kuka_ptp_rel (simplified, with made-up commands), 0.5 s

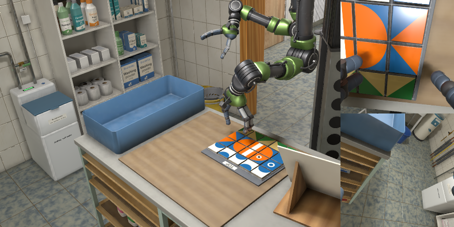R joints 17 -17 128 44 -111 0, 445 -163 196, 73 46 -50, 68 -45 58, 126, tips 0 -75 146, 12 74 147, -12 74 147. L joints 50 -10 115 37 -104 97, 320 426 77, -5 6 -100, 73 -68 -8, 81, tips 0 49 145, 12 -49 147, -12 -49 147. Torso joints 784. Base. Camera 306 1659 815, 19 -86 -48, -98 -16 -10

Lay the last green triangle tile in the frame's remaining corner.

R: PTP_REL {A1 0.10, A2 -0.08, A3 0.08, A4 0.03, A5 -0.04, A6 -0.08}
L: PTP_REL {A1 -2.25, A2 15.65, A3 -10.38, A4 -4.27, A5 -4.14, A6 3.44}
L: GRIP(81.3)
